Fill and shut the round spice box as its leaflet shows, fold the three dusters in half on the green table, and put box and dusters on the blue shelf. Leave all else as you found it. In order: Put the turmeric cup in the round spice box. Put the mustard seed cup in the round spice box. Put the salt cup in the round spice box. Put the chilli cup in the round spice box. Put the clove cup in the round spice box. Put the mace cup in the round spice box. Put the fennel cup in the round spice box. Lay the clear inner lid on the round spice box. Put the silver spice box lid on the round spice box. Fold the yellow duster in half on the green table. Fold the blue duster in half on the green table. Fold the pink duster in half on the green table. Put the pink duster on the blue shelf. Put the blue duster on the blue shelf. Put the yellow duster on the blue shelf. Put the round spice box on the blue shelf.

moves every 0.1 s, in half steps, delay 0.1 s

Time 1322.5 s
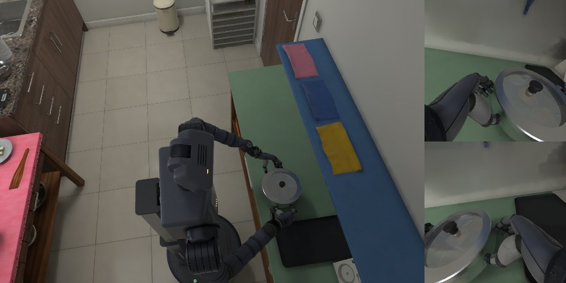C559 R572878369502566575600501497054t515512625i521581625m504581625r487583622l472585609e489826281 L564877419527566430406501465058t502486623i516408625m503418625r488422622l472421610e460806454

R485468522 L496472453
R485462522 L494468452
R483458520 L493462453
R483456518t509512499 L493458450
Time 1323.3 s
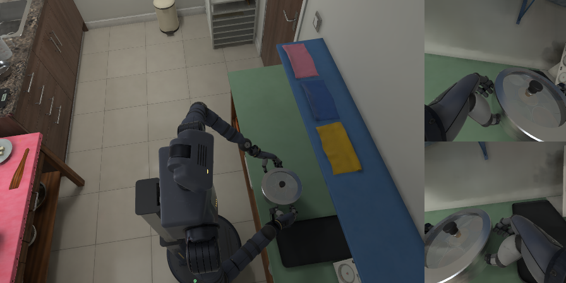C559 R570864363502566575600501497054t514512624i521581625m504581625r487583622l472585609e484825274 L562864413528566430406502465058t502486623i516408625m503418625r488422622l472421610e468788471

R481444512 L489446446
R482444510t510511499i503481498 L492446446
R481446509 L492446446
R484446509i503481497 L492446446
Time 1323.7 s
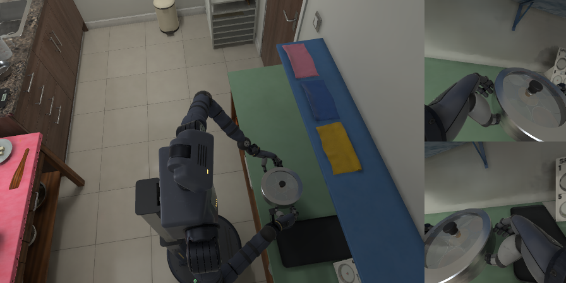C559 R568854359502566575600500497054t514512624i521581626m504581625r487583622l472585609e482824270 L560854410528566430407501464058t502486623i516408625m503418625r488422622l472421610e472778476

R485446508 L494444446
R485446508 L494444446
R487446509 L496446447
R488446508t510511499i503482497 L496446447
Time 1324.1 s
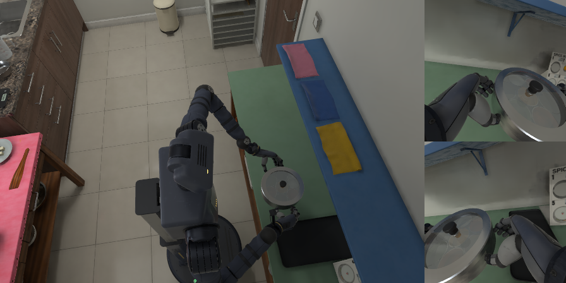C559 R567844356502566575600500497054t514512624i521581626m504581625r487583622l472585609e482823266 L559844406528566430407501464058t502486623i516408625m503418625r488422622l472421610e474771478

R490446507 L497444446
R490446507t510510499 L499444448
R491446505 L499444448
R493446507 L499444448
